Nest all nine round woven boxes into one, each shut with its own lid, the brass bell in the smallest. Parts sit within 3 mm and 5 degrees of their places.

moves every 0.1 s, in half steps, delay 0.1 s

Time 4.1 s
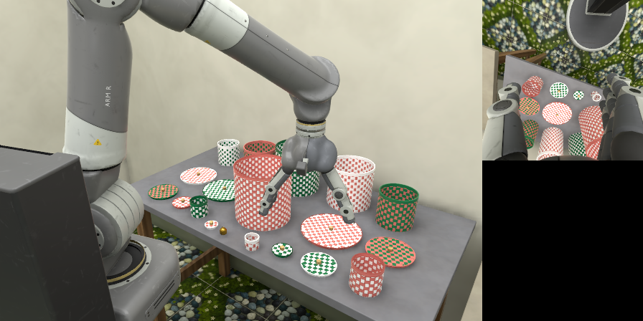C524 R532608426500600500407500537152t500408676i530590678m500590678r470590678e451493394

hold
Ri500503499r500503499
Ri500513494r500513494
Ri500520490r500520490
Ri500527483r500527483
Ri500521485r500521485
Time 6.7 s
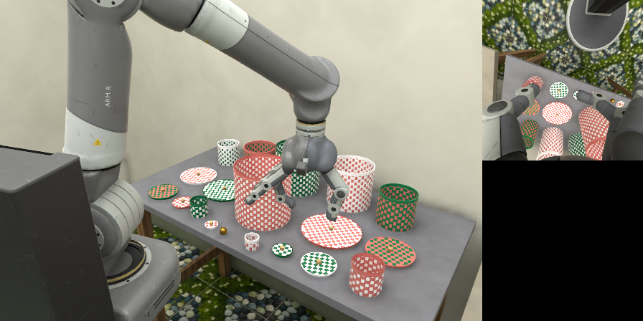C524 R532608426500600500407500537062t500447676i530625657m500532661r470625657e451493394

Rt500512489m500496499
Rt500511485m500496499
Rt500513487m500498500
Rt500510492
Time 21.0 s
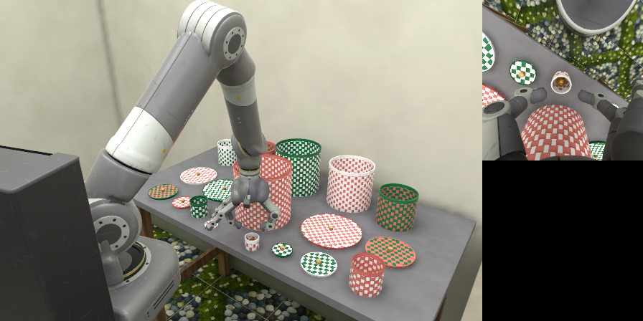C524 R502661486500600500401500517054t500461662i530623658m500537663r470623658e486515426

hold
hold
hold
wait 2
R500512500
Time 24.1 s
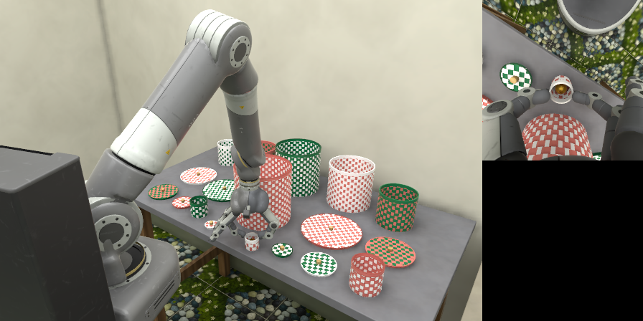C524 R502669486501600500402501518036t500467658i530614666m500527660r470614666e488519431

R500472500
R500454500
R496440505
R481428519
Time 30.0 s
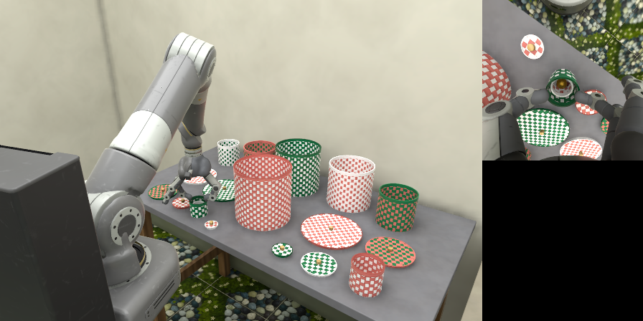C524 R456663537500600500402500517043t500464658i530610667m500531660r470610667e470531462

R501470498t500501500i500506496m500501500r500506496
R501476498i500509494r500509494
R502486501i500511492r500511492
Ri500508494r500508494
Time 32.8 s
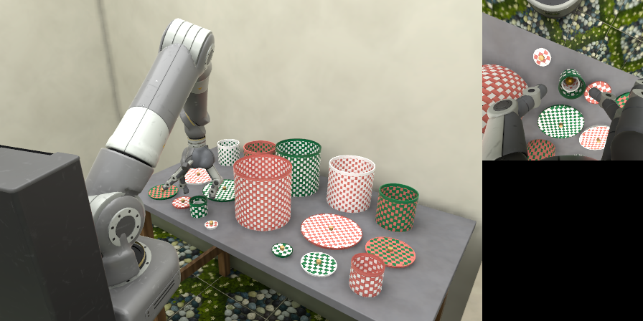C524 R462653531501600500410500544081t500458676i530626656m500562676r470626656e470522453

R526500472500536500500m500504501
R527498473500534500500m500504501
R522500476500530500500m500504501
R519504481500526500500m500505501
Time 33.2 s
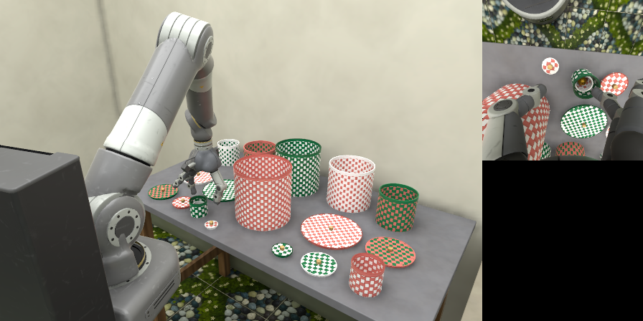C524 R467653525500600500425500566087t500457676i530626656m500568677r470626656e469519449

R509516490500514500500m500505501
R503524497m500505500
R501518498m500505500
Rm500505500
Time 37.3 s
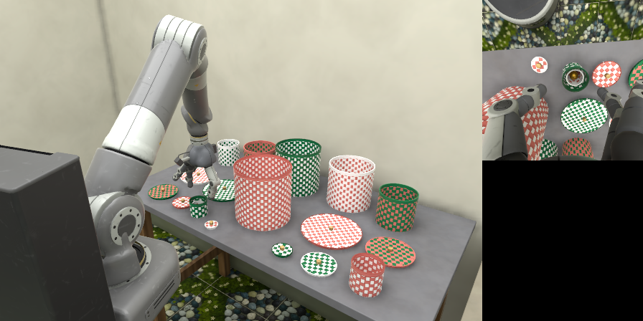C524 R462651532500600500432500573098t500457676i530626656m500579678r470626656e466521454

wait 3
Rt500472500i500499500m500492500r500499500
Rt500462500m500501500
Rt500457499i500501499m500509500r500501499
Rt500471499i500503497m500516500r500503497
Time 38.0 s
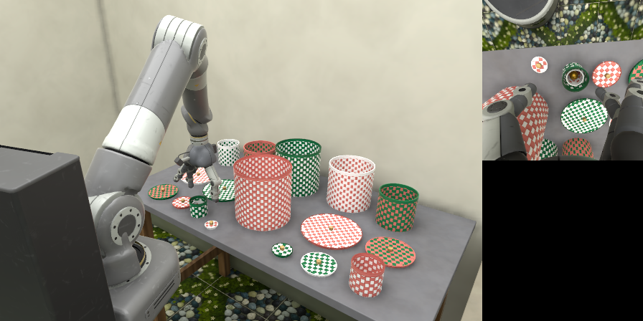C524 R462651532500600500432500573132t500424677i530621660m500580678r470621660e466522454

Rt500484499i500503497r500503497
Rt500495500i500504496m500504500r500504496
Rt500498500i500503497r500503497
Rt500498499
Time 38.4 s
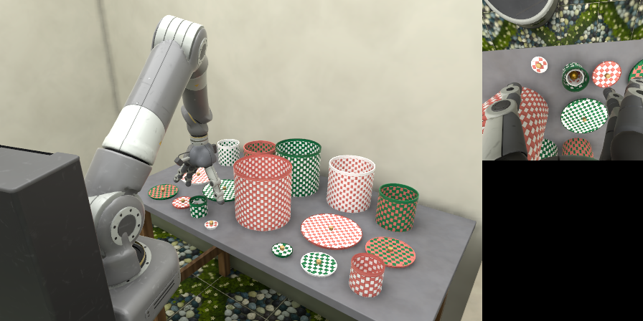C524 R462651532500600500432500573152t500409677i530621660m500591678r470621660e466522454

hold
R501492496t500507499i500504496m500492500r500504496
R502480492t500512500m500488500
R504480487500490500500t500511500m500489500
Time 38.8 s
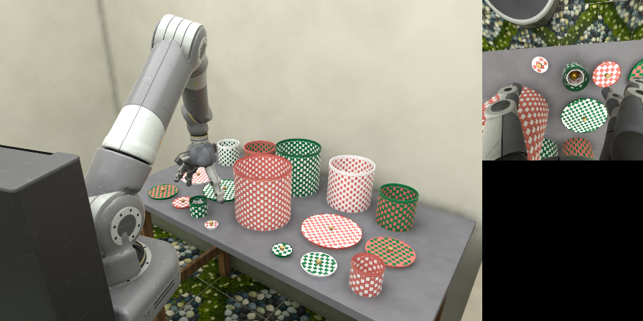C524 R462649531500600500432500573144t500415676i530620661m500582679r470620661e466520453

R509492480500470500500t500509499m500490499
R512510470500454500500t500507499m500489499
R515524461500444500500t500507500m500489500e533502481
R517534455499440502500t500506500m500488500
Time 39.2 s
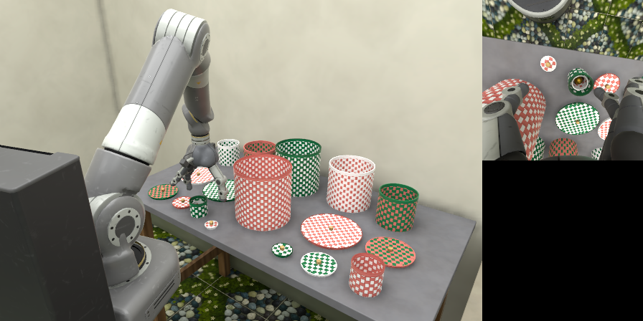C524 R465651525501600500412500547120t500425676i530620661m500568678r470620661e470519449

R519542454499442502500t500507500m500487500
R515546461500450500500t500508500m500488500
R509544473500464500500t500508500m500488500
R505540485498480499500t500509500m500488497
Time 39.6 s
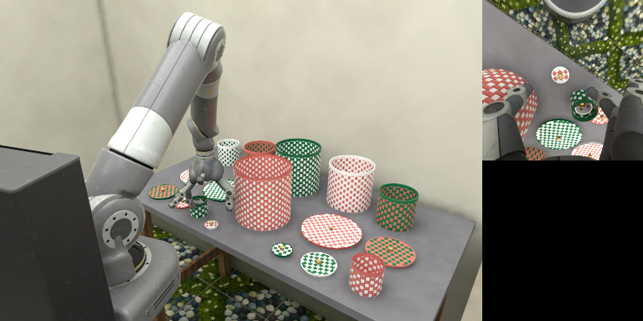C524 R468661517500600500401500510097t500433676i530620661m500553678r470620661e477522447

R504530493t500509500m500488493
R501518496500498500500t500510500m500487486
R499510497t500510500m500488486
R500504500t500510500m500489490
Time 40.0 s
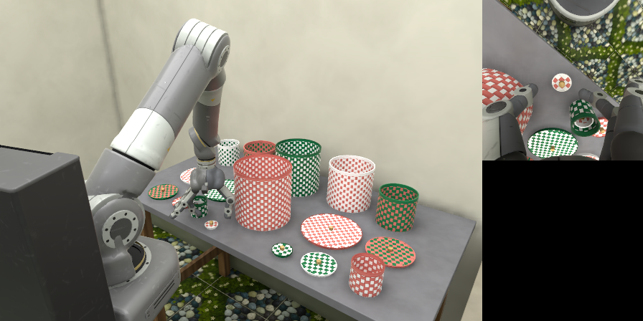C524 R468665516500600500400500506072t500442676i530620661m500538667r470620661e478524449

Rt500509498m500490496
R500500500t500511490m500491498
Rt500512486m500494499
Rt500511485m500496500
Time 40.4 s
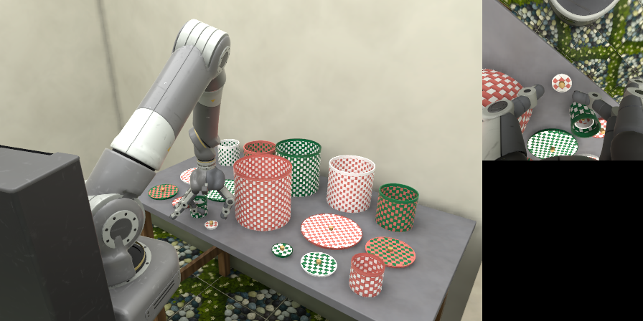C524 R468666516500600500400500506044t500458668i530620661m500525660r470620661e478524449

Rt500511490
Rt500508495
Rt500507499
Rt500505500
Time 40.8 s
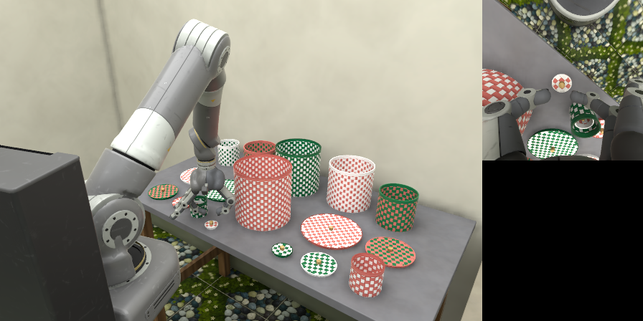C524 R468666516500600500400500506030t500469657i530620661m500523660r470620661e478524449

Rt500506501
Rt500504499i500504496m500496498r500504496
Rt500500499i500505496m500498499r500505496
Rt500503498i500503497m500494497r500503497
Rt500501501m500502501
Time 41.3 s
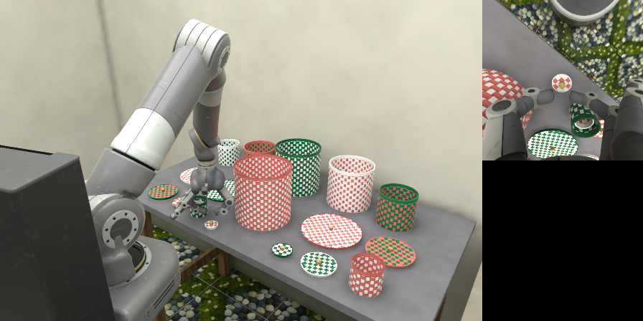C524 R468666516500600500400500506023t500474657i530620661m500520659r470620661e478524449

Ri500505496r500505496
Ri500505496r500505496
hold
R500506500i500503497r500503497
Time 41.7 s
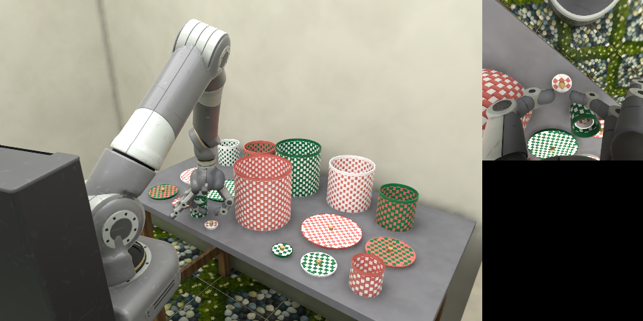C524 R468666516500600500400500506024t500475658i530622659m500522660r470622659e478524449

R500518500i500502498r500502498
R500526500501502498500
R500526500
R498524499
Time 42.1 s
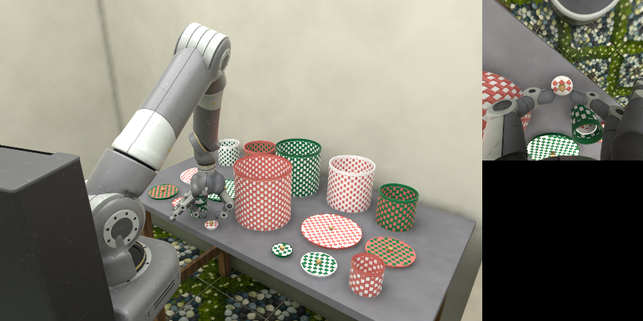C524 R468671516500600500400501507024t500475658i530624657m500522660r470624657e478527452

R500522500
R502522501
R500520500
R500514500
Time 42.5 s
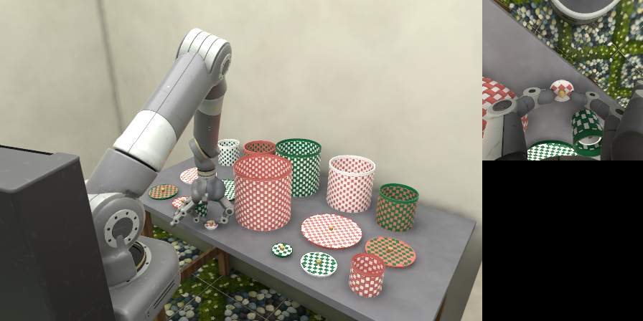C524 R468676516501600500400501507024t500475658i530625657m500522660r470624657e478529455

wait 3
R500502500
hold
Rm500501501
hold
hold
Rt500505500m500496501
hold
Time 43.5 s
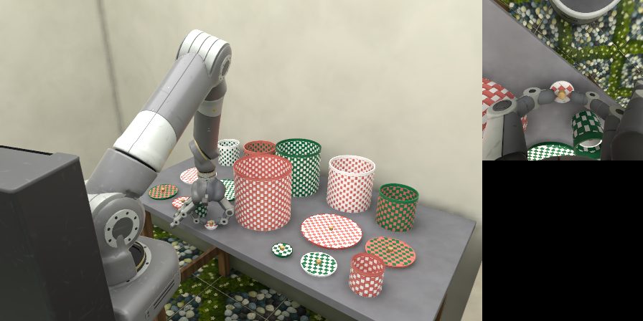C524 R468676516501600500400501507024t500475658i530625657m500522660r470625657e478529455

Rm500495500
R501502498t500503500m500495500
Rt500503500m500495500
Rt500503500m500496500
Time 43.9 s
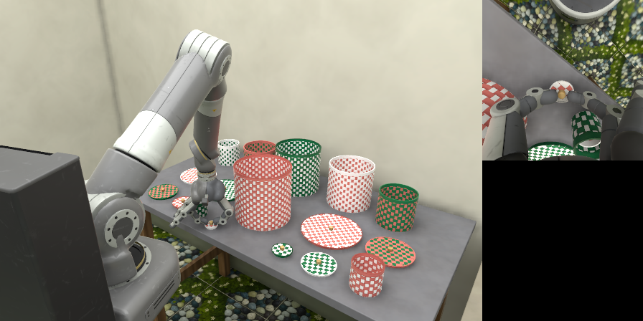C524 R468676516501600500400501507013t500480658i530625657m500516660r470625657e478529455

Rt500498500m500496500
Rt500499500i500498501m500499500r500498501
Ri500496503r500496503
Ri500496504m500501500r500496504
Ri500497503r500497503
hold
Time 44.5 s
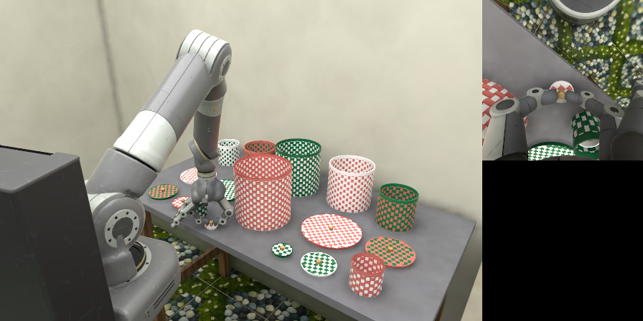C524 R468676516501600500400501507011t500480657i530621660m500514659r470621660e478529455

hold
R500490500t500501500i500499501m500499500r500499501
R500476500
R499460502i500499501r500499501
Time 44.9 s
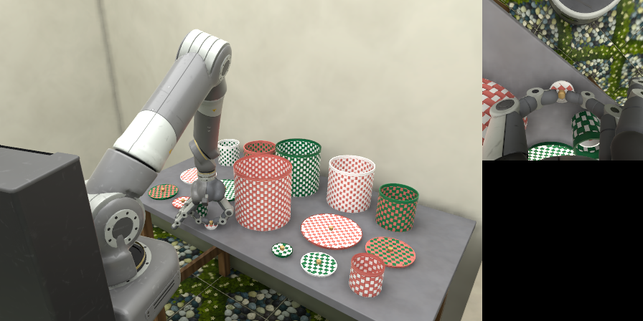C524 R468674516501600500400501507011t500480658i530619662m500515660r470619662e478528453

R496450505500502500500i500501499r500501499
R488440517500510500500
R480434531499518502500
R472440550499526502500i500499500r500499500
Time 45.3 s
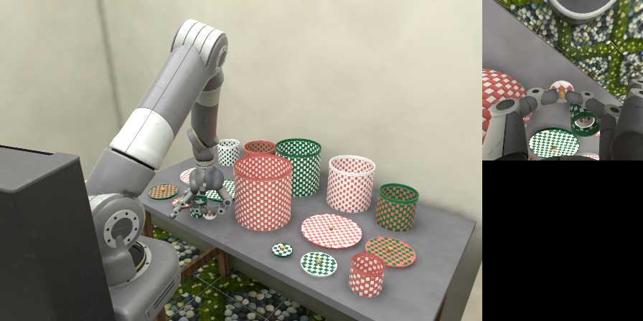C524 R466662518501600501401501513011t500480658i530619662m500514660r470619662e475522449

R463454562500534500500i500498501r500498501
R460474565498536499500
R464492560500534500500
R476508543500526500500
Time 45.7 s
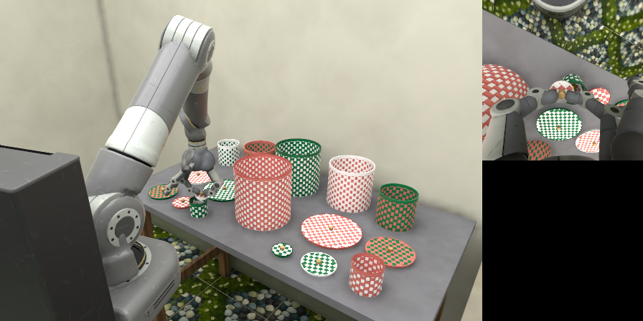C524 R459653532500600500407500537011t500480658i530618662m500514660r470618662e468524456

R483520526500516500500
R491530514
R496536507
R499530502
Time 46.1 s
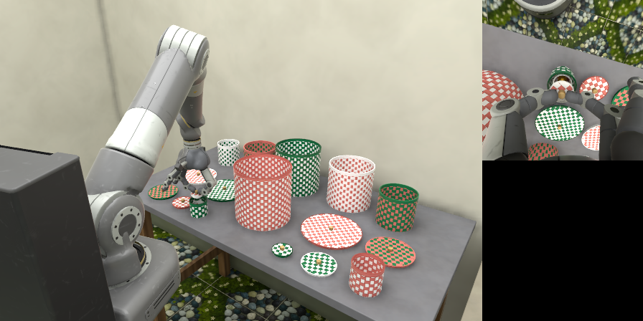C524 R455659537500600499412501547011t500480658i530618662m500514660r470618662e466529461

R500522500
R500512500
R500508500
hold
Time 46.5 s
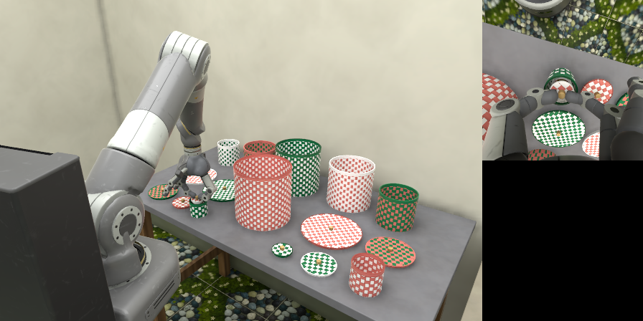C524 R455663537500600500412500547011t500480658i530618662m500514660r470618662e467530462

hold
hold
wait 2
R502504501
R504506501
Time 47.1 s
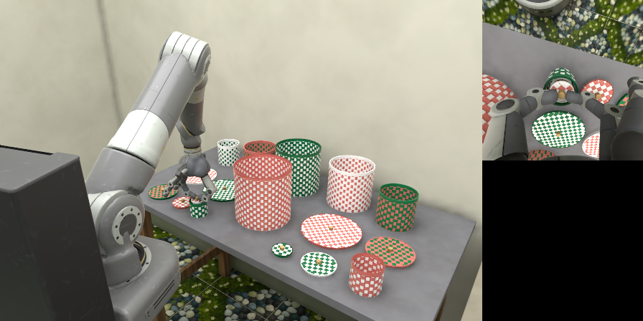C524 R455663537500600500412500547011t500480658i530618662m500514660r470618662e467531463

hold
hold
R501500498
hold
R500500500
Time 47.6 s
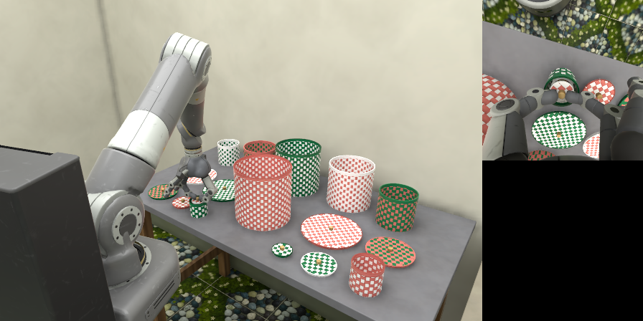C524 R456664537500600500412500547011t500480658i530618662m500514660r470618662e467531463

hold
Rt500499500m500501500
Rt500498500m500502500
hold
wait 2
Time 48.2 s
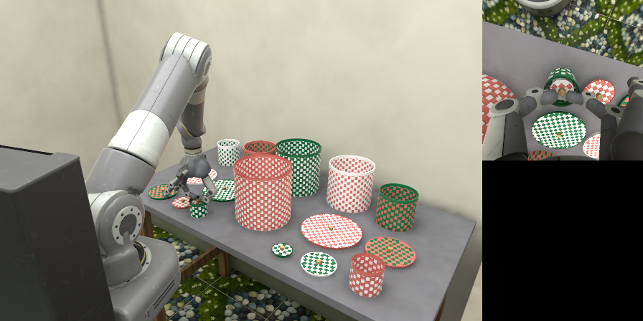C524 R456664538500600500412500547014t500479658i530618662m500516660r470618662e467531463

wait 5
R500484500
R500468500
R500464500t500501500i500503498m500501500r500503498
R500470500i500505496r500505496
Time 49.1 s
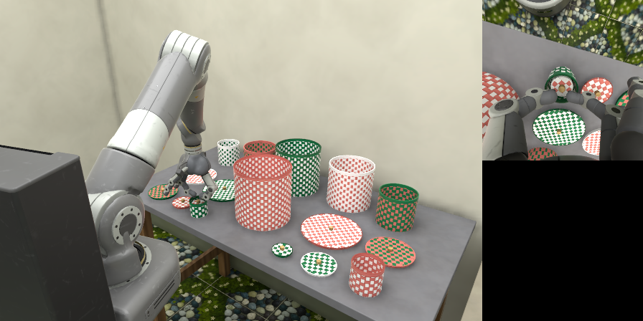C524 R456660538500600500412500547014t500479658i530618662m500516660r470618662e466528461

R500482500i500505496m500501500r500505496
Ri500504497r500504497
hold
Ri500501499r500501499
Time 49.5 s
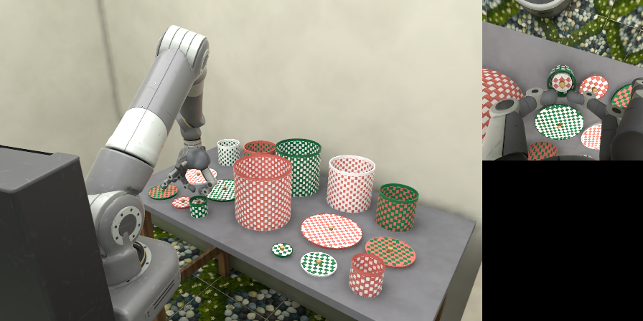C524 R456656537500600500412500547015t500479658i530624657m500517660r470624657e466527460

Rt500491509i500497502m500494502r500496503
Rt500491508i500499500m500508504r500490508
Rt500492507i500504497m500512505r500487510
Rt500495504i500505495m500513505
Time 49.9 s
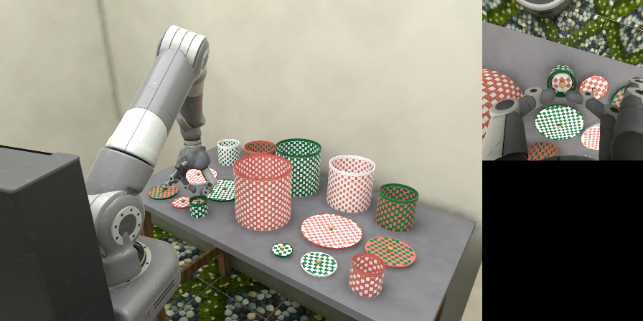C524 R456656537500600500412500547023t500473665i530619662m500519663r470614666e466527460

Ri500505495m500513504r500497502
Ri500504496m500513503r500499500
Rm500514503r500501499
Rt500501500m500512503r500503498
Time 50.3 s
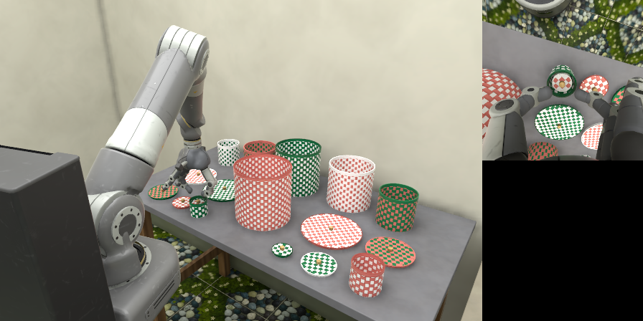C524 R456656537500600500412500547044t500469667i530620661m500536668r470603673e466527460

Rt500501499m500509502
Rt500500499i500505495m500507502
Rt500498501m500506502
Rt500496504m500505502
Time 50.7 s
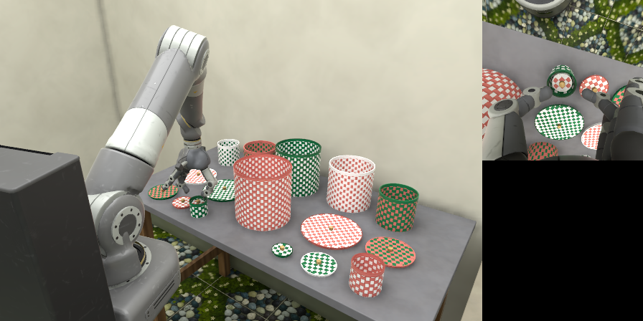C524 R456656537500600500412500547055t500469668i530620661m500548671r470604673e466527460

Rt500495505m500505502r500503498
R500498500t500494505m500505502
R501486498t500495504m500505502
R504474493500504500500t500495503m500505502
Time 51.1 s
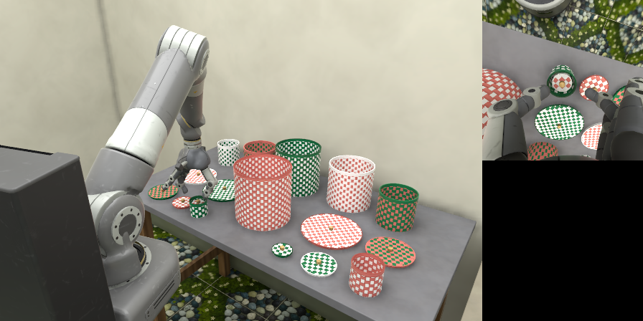C524 R456656537500600500412500547069t500462674i530620661m500554674r470604673e466526459

R512470476501516498500t500496502m500505502
R522472459499528497500m500505502
R531476443497538497500t500499500m500505501
R536482434495542496500m500505501e500466460
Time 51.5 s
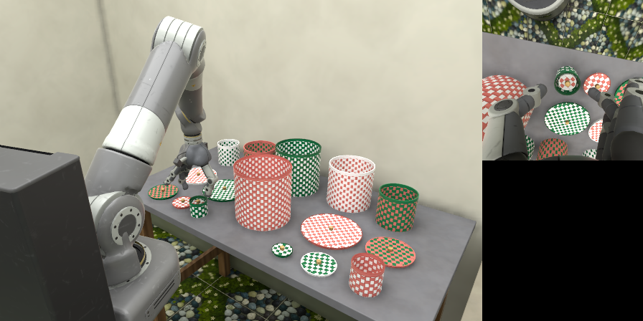C524 R459650531502600500420502560080t500458676i530620661m500561677r470604673e465519452

R529496442495538496500m500506501
R522508457496528499500m500505501
R512516476498516499500m500505501
R507518492m500505500
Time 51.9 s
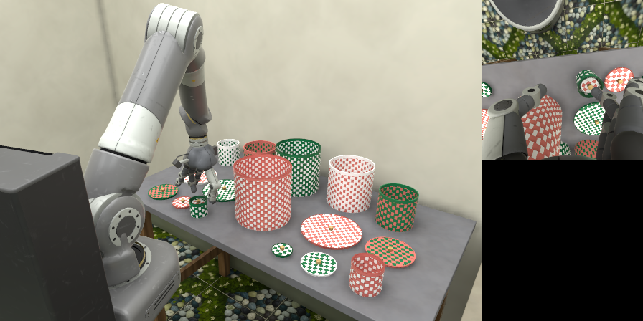C524 R465650519503600497438505578087t500458676i530620661m500568678r470604673e465515447

R501514498m500504500
R500508500
hold
hold
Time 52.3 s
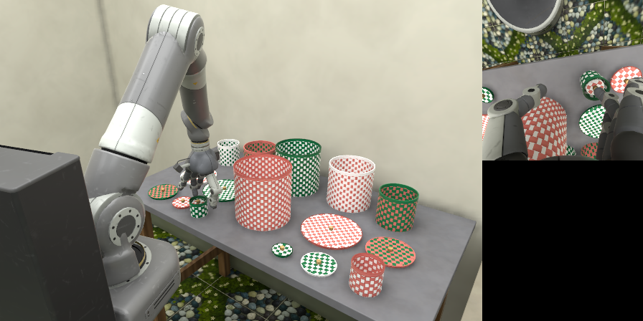C524 R466652519503600496439505579091t500458676i530620661m500572678r470604673e465516448

hold
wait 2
Rr500504498
Rr500503498
Rr500501500
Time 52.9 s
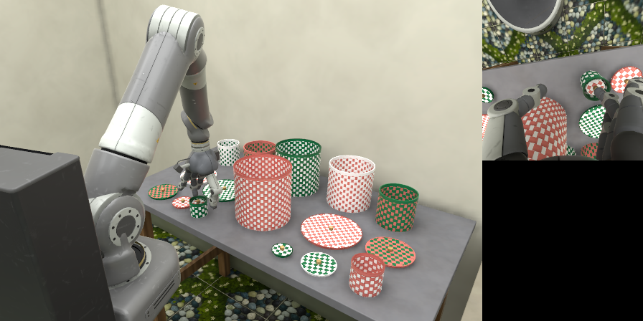C524 R466652519503600496439505579091t500458676i530620661m500572678r470606672e465516448

Rr500496502
Rr500496502
Rr500502499
Rr500506496
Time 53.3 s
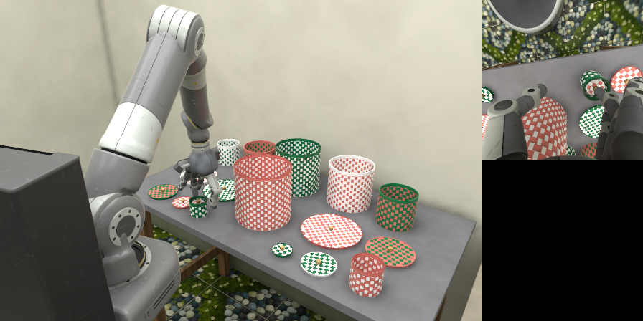C524 R466652519503600496439505579091t500458676i530620661m500572678r470599676e465516448

Rr500506496
Rr500506497
hold
Rr500505497
